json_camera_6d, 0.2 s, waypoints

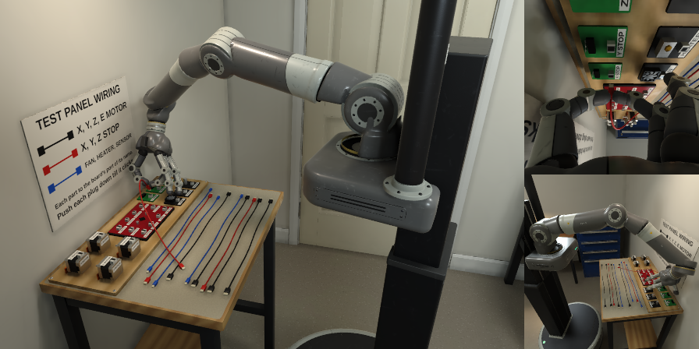R -366 36 1338, -12 99 -3, 95 11 -28, 2, tips 0 -14 158, 30 95 176, 0 11 160, -30 94 177. Base. Camera 694, -1 -89 -45
{"arm": {"position": [-0.366, 0.036, 1.338], "rotation": [0.279, 0.062, 0.958, 0.953, 0.107, -0.284], "gripper": 0.002, "thumb": [0.000, -0.014, 0.158], "index": [0.030, 0.095, 0.176], "middle": [0.000, 0.011, 0.160], "ring": [-0.030, 0.094, 0.177]}, "base": [0.000, 0.000, 0.000]}

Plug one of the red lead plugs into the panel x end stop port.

{"arm": {"position": [-0.367, 0.047, 1.345], "rotation": [0.274, 0.086, 0.958, 0.955, 0.092, -0.281], "gripper": 0.001, "thumb": [0.000, -0.002, 0.150], "index": [0.030, 0.095, 0.176], "middle": [0.000, -0.007, 0.148], "ring": [-0.030, 0.094, 0.177]}, "base": [0.000, 0.000, 0.000]}
